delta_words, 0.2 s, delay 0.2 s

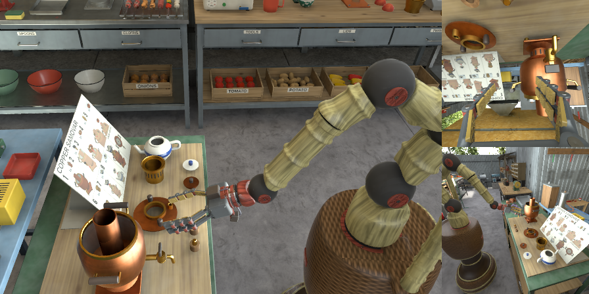R -118 877 725, -92 39 -1, 1 -1 -100, 92. Camera 1072, 2 65 76, 100 -3 0

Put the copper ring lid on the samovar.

R left 16 down 19 away 48 cw 4 tipright 17
